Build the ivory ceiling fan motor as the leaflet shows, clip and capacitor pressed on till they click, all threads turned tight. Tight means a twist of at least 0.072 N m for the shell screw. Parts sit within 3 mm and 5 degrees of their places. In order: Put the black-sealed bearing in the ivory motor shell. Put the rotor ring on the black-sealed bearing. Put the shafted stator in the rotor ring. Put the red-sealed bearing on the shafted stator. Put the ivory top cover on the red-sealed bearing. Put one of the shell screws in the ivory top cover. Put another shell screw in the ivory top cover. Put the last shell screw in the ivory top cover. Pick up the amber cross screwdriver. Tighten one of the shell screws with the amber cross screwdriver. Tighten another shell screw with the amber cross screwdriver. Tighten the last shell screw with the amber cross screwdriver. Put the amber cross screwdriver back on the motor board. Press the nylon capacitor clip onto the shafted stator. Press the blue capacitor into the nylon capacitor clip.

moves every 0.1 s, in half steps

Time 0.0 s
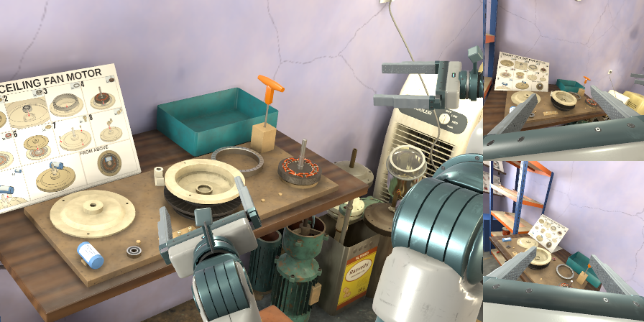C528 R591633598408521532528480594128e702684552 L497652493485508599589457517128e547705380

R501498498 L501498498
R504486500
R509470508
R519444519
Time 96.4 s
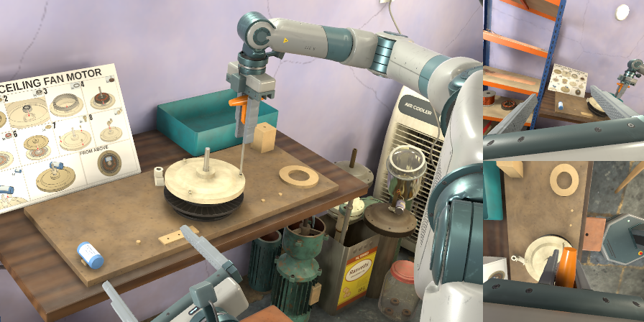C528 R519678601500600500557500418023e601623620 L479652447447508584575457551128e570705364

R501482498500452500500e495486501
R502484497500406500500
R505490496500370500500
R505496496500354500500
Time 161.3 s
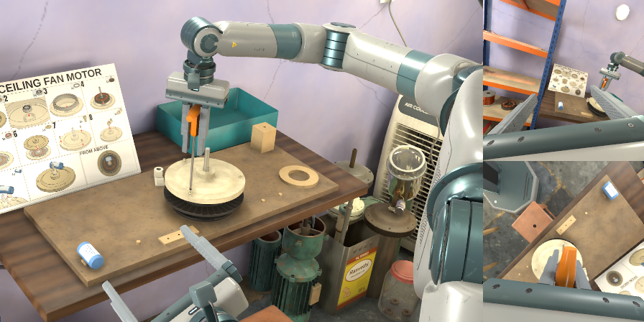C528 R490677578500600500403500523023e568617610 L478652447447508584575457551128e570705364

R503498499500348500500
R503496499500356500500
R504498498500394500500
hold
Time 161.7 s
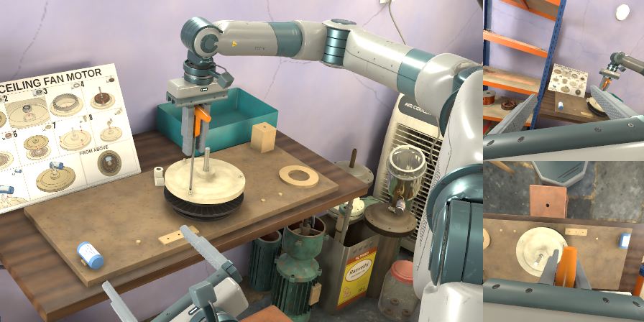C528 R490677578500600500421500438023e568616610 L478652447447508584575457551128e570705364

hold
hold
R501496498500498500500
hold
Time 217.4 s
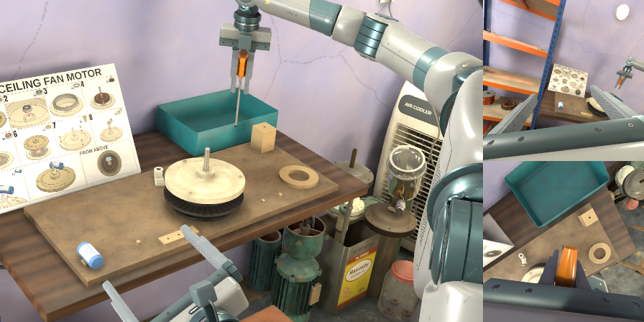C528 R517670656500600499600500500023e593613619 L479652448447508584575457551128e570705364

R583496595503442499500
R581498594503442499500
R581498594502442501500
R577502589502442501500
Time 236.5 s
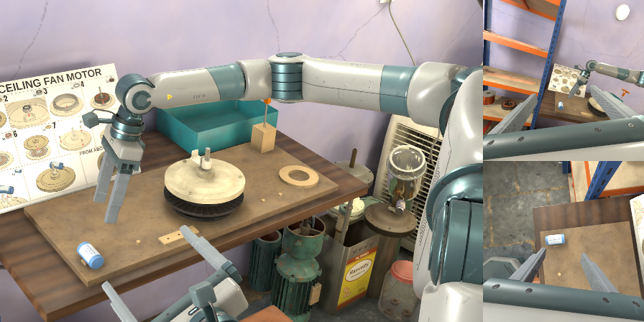C528 R444701543478596482455506589083e539630584 L478652447447508584575457551128e570705364

R467568426499458525500
R484560453499470518500
R497540477
R501520491500492504500
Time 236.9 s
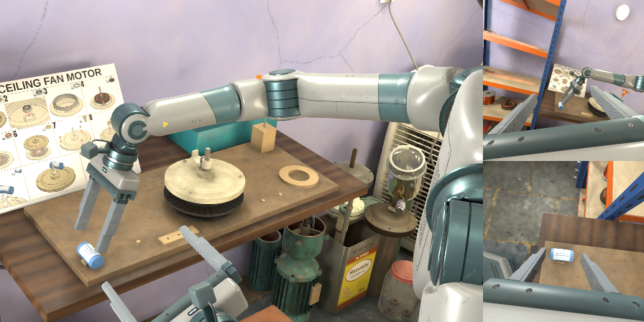C528 R440711534472593477439501579083e538637579 L478652447447508584575457551128e570705363

R502506497
hold
hold
hold
hold
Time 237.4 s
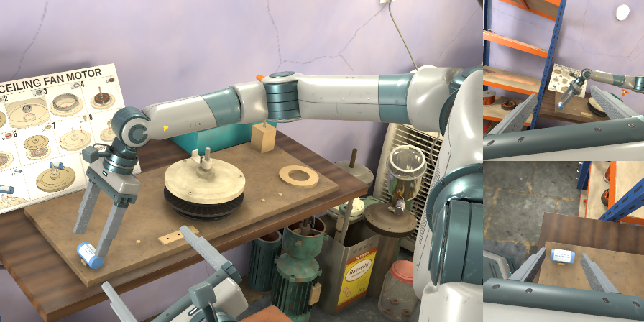C528 R439713533471593476437500578083e538638579 L478652447447508584575457551128e570705363

hold
R503498502
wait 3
R502516497
R501534494
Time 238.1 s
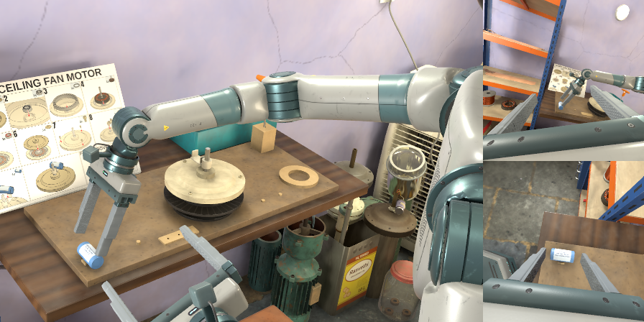C528 R440713533471593476437500578083e538638579 L478652447447508584575457551128e570705364

R501550494
R500548496
R501534498
R503518499502500501465
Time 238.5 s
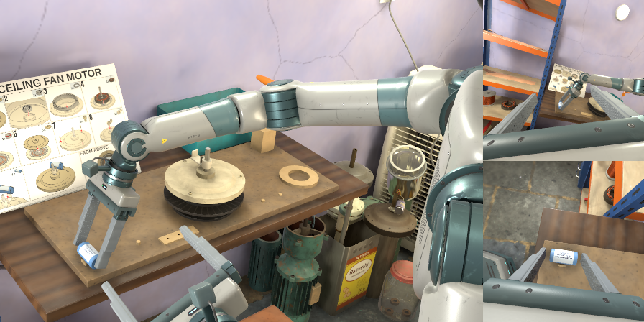C528 R439721532472593476437501578083e538642577 L478652447447508584575457551128e570705364

hold
hold
hold
R502494501499502502500
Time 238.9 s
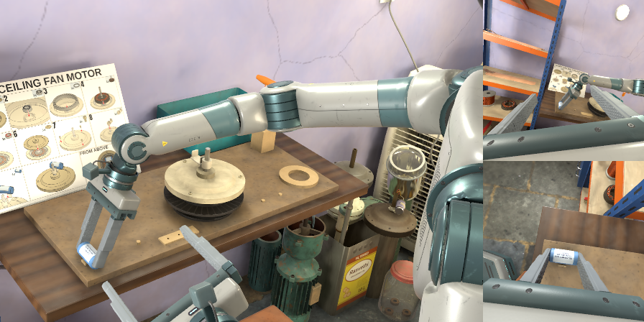C528 R439722532471593477437500578061e538643576 L478652447447508584575457551128e570705364

R502476501499504502500
R502452501499508502500
R501414503501520503500
R504390509501536505500
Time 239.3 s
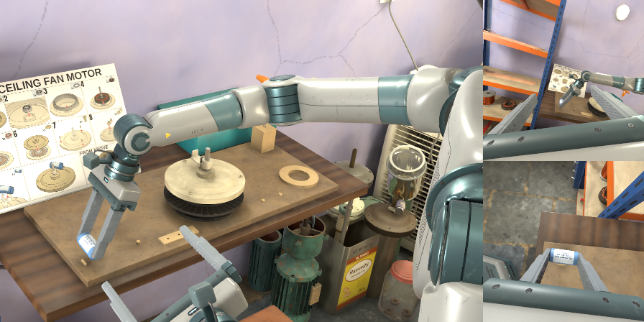C528 R439714533468592479443499582061e539640579 L478652447447508584575457551128e570705364

R517380529500550507500
R536384557501560510500
R556406585499562509500
R571428604499562509500
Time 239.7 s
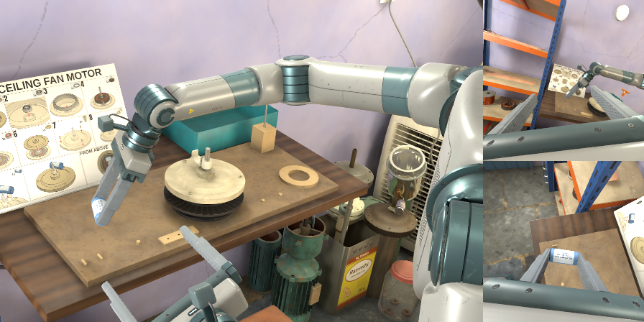C528 R445696542459591491472496596061e545632589 L478652447447508584575457551128e570705363

R579446616499560509500
R584454619502558508500
R588456621502558508500
R588458621500558507500e586480562
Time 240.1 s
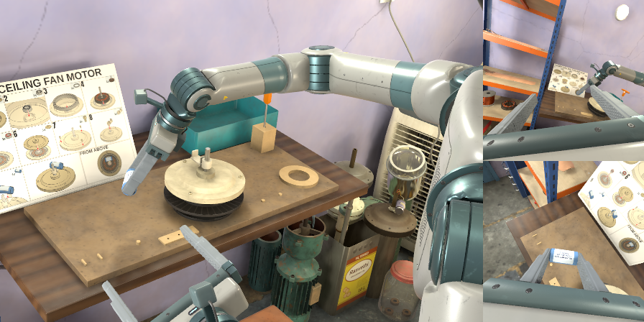C528 R458688561453588506504495600061e559629602 L478652447447508584575457551128e570705363

R588458621500558507500e587478557
R588460621500556507500e586476552
R589458619502556508500
R591458620502556508500
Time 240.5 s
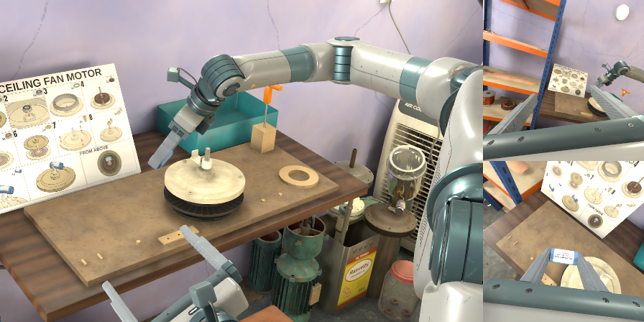C528 R470683578453586519532496595061e574626611 L478652447447508584575457551128e570705363

R592460622502558508500
R592466619502560508500
R585486610502562508500
R576510595502562508500
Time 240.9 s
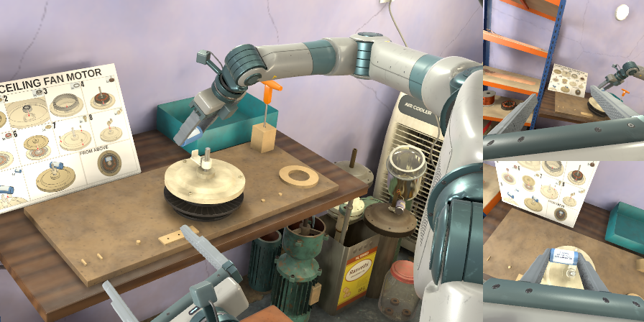C528 R487678600459584536564499576061e587623616 L479652447447508584575457551128e570705364

R551534566501550505500e523512505
R529548536502534504500
R512540512
hold
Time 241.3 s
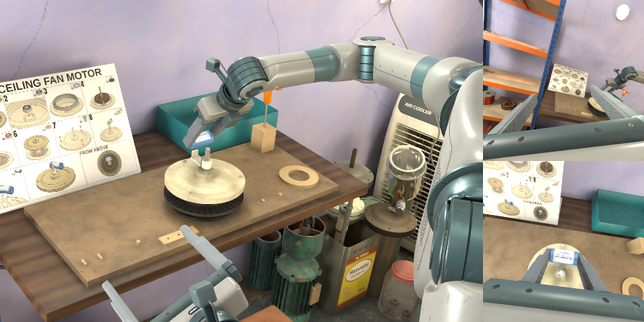C528 R491684606465583544577500563061e590626617 L478652447447508584575457551128e570705364

hold
hold
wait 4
R499496497
hold
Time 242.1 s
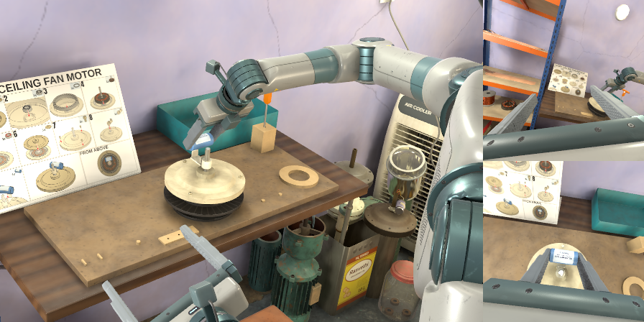C528 R492685606465583544578500563061e590626617 L478652447447508584575457551128e570705364

hold
hold
hold
R504504498
R505510496
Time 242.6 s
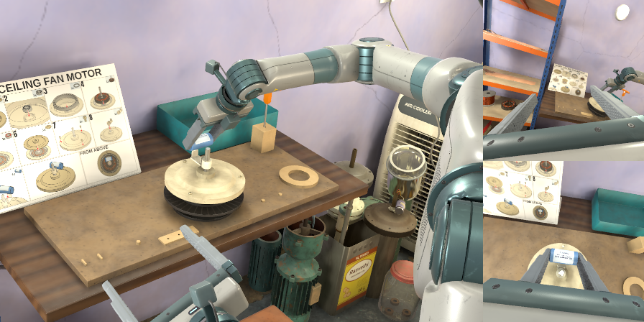C528 R491685606465583544578500563061e590626617 L478652447447508584575457551128e570705364

R505518496
R505520496
R502520497
R501520498
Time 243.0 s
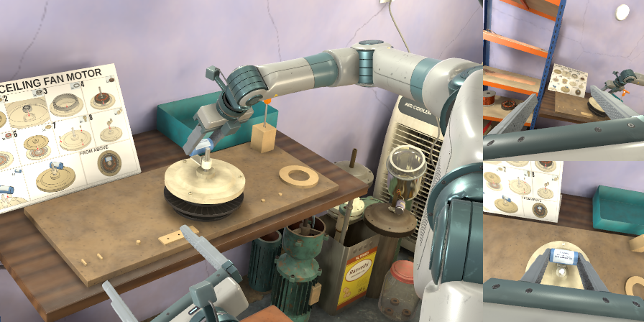C528 R492689606465583544578500563061e590628616 L478652447447508584575457551128e570705364

R501522498
R501522498
R501524498
R501526498
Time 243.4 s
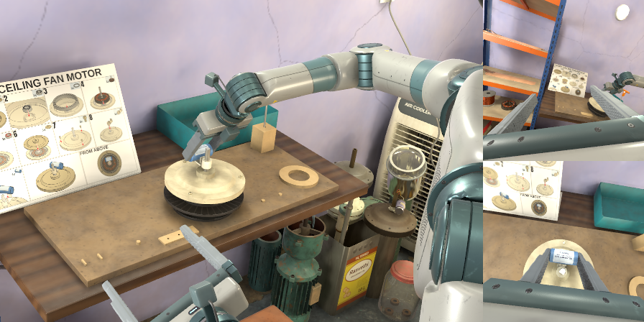C528 R492693606465583544578500563061e590630616 L478652447447508584575457551128e570705364

R501526498
R504524498
R505526496
R505524496
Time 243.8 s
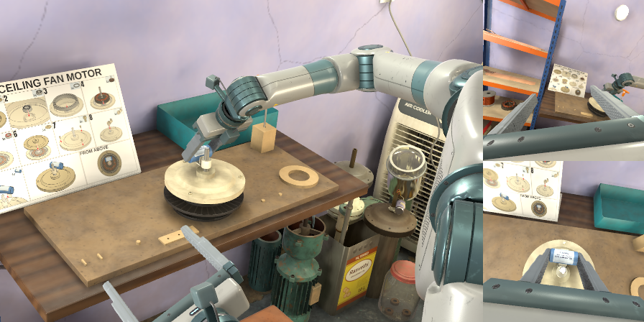C528 R491693606464581545578500563061e590631616 L479652447447508584575457551128e570705364

R505514496
R505504496
R505498496
R505492496
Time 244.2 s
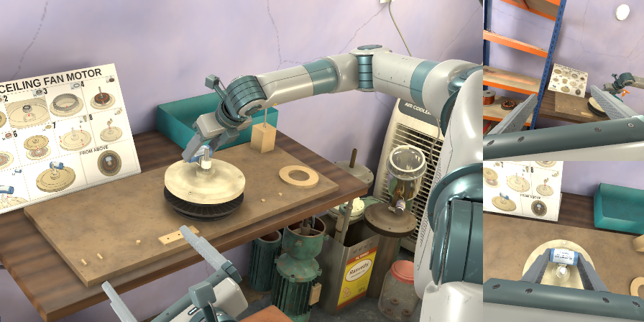C528 R491693606464582545578500563061e590631616 L478652447447508584575457551128e570705364

hold
R505492496
hold
hold
R503494495
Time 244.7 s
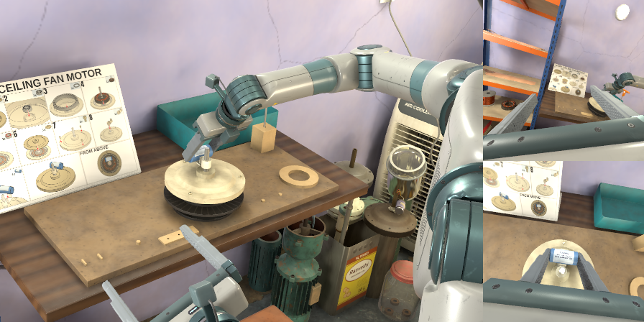C528 R492693606464582545578500563061e590631616 L478652448447508584575457551128e570705364

R503496495498500499523
hold
hold
hold
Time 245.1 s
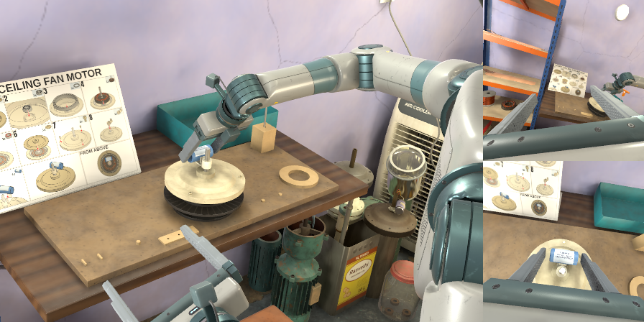C528 R492693605464582544578500563084e590630616 L479652447447508584575457551128e570705364

R501496498
R507482492
R515464483
R525438471e502470508
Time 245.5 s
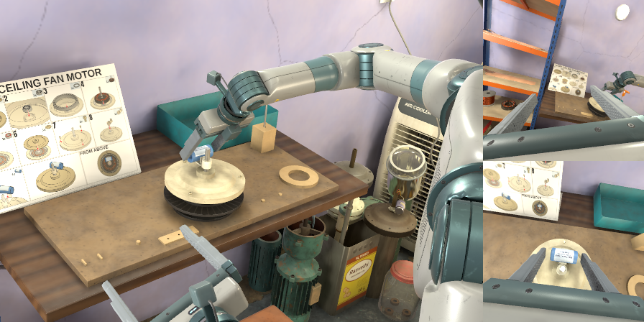C528 R493690604464582544578500563084e591630616 L478652447447508584575457551128e570705364

R535420458500500500540e502466508
R546410444498500499540
R555410433495500497527
R562414425494500494500
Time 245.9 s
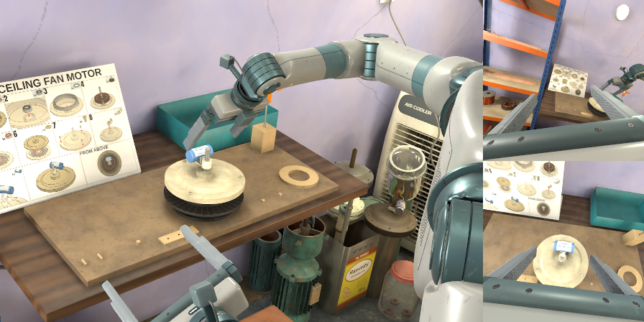C528 R500676595465583543578501563128e591624617 L478652447447508584575457551128e570705364

R564418422492500493500
R563426423492500493500
R556434431494500494500
R546448444e479468499
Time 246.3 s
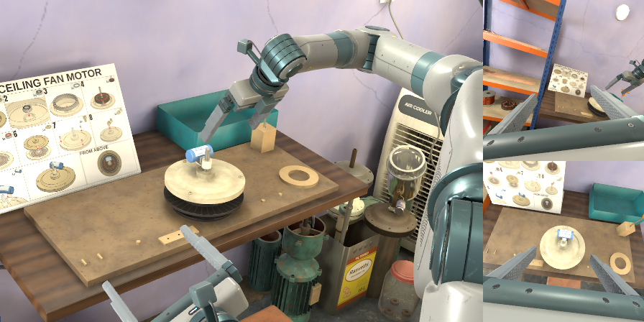C528 R509665584467586540578501563128e590620618 L478652447447508584575457551128e570705364

R534462460498500496500e482468499
R522478476498500496500
hold
hold
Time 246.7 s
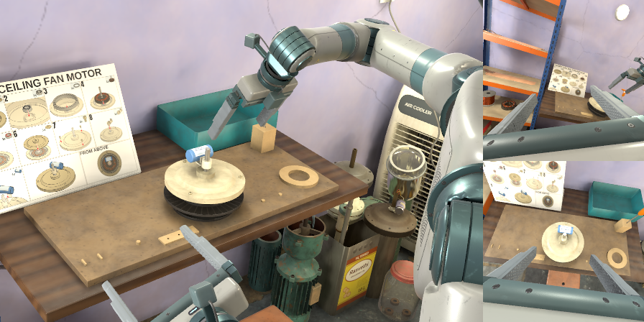C528 R513661580468586539578500563128e588616618 L478652447447508584575457551128e570705364

hold
R501498498
hold
hold
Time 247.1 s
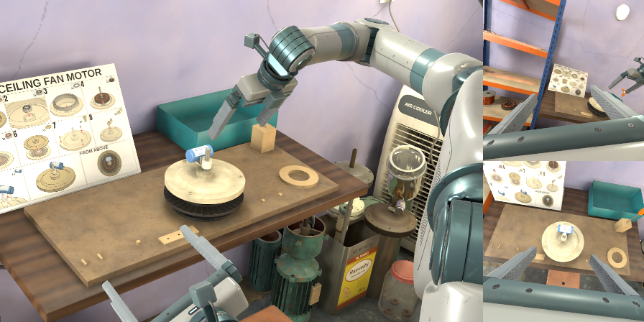C528 R513661580468587539578500563128e588616618 L478652447447508584575457551128e570705364

hold
hold
hold
